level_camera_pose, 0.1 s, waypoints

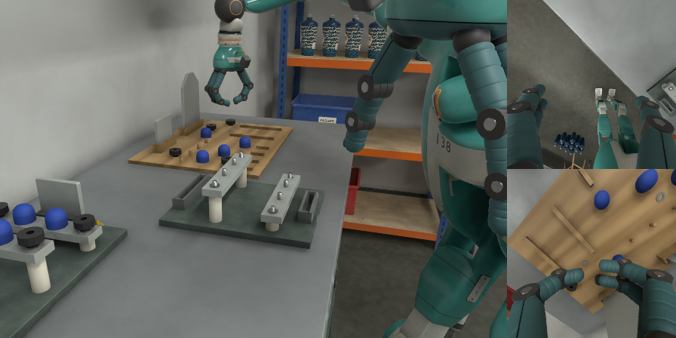R -56 239 1064, 0 100 1, -81 1 -59, 19, tips 0 -18 130, 12 17 131, -12 17 131. L 122 104 280, 0 100 0, -42 0 91, 126, tips 0 75 145, 12 -74 147, -12 -74 147. Base. Camera 1180, 1 36 93, 100 -2 0
R486560516500600501419501441019t500500500i500500500m500500500 L530526320500600500458500591126t500500500i500500500m500500500 B500500500

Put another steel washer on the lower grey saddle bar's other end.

R486570524500600501420501440019 B500500501
